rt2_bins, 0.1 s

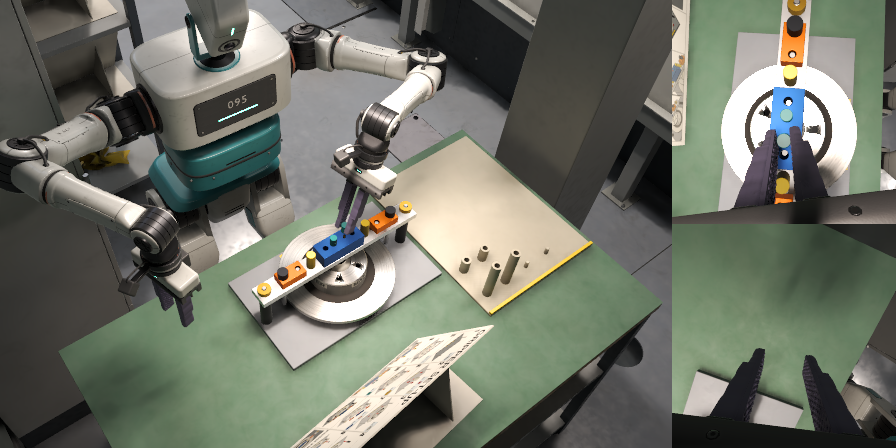R 484 -331 213, 0 0 -100, -96 -28 0, 45. L 482 66 207, 8 -33 -94, -97 -26 1, 15. Base. Camera 1218 -507 1414, -49 37 -79, 56 83 3

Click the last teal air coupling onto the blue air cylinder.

0 128 128 128 128 128 128 165 128 128 127 128 128 128 255 128 128 128
